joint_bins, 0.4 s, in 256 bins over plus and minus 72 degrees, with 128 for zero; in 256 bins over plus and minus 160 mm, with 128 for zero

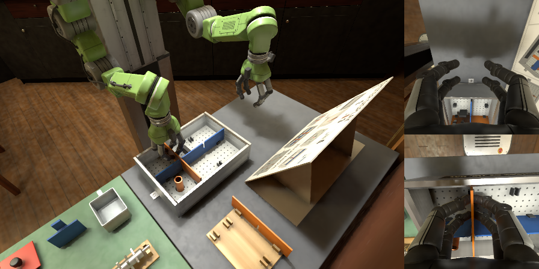R joints -3 -39 56 93 127 141 39, 357 -174 69, 0 3 -100, 0 100 3, 0, tips 19 -6 145, 18 8 146, -18 8 146, -18 -6 146. L joints -7 -41 85 67 122 145 -51, 410 159 136, 0 0 -100, 100 0 0, 45, tips 18 31 146, 18 -30 146, -18 -30 146, -18 30 146. Torso joints 805. Base. Camera 801 -383 660, -54 42 -73, 66 75 -6

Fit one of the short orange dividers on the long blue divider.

128 127 130 128 127 130 127 7 128 120 131 128 139 132 128 139 132 128 117 132 128 128 128 128 128 128 128 91 128 128 128 128 128 128 128 128 128 128 128 128 128 128 128 128
